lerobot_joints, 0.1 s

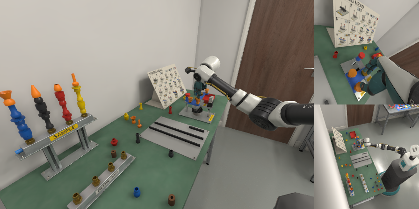R joints 34 47 79 15 -90 45, 484 -627 178, 0 0 -100, 49 -87 0, 32, tips 15 23 124, 24 70 125, 6 70 125, -10 41 64, -21 39 57. Torso joints 378. Base. Camera 272 172 510, 48 -76 -44, -85 -53 -1
{"j1.pos": 33.8, "j2.pos": 47.2, "j3.pos": 79.1, "j4.pos": 14.7, "j5.pos": -89.9, "j6.pos": 45.4, "grip.pos": 33, "thumb_x.pos": 14.9, "thumb_y.pos": 23.4, "thumb_z.pos": 124.3, "index_x.pos": 23.9, "index_y.pos": 70.4, "index_z.pos": 125.0, "middle_x.pos": 6.5, "middle_y.pos": 70.4, "middle_z.pos": 124.8, "ring_x.pos": -9.7, "ring_y.pos": 41.4, "ring_z.pos": 63.6, "little_x.pos": -21.3, "little_y.pos": 39.2, "little_z.pos": 56.9, "t1.pos": 377.8, "forward.pos": 0.0, "left.pos": 0.0, "turn_left.pos": 0.0}

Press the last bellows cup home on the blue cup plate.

{"j1.pos": 32.5, "j2.pos": 46.8, "j3.pos": 78.2, "j4.pos": 14.5, "j5.pos": -88.1, "j6.pos": 46.0, "grip.pos": 33, "thumb_x.pos": 15.0, "thumb_y.pos": 23.4, "thumb_z.pos": 124.4, "index_x.pos": 23.9, "index_y.pos": 70.1, "index_z.pos": 125.1, "middle_x.pos": 6.5, "middle_y.pos": 70.4, "middle_z.pos": 124.8, "ring_x.pos": -9.8, "ring_y.pos": 40.9, "ring_z.pos": 64.7, "little_x.pos": -21.3, "little_y.pos": 39.2, "little_z.pos": 58.9, "t1.pos": 377.6, "forward.pos": 0.0, "left.pos": 0.1, "turn_left.pos": 0.0}
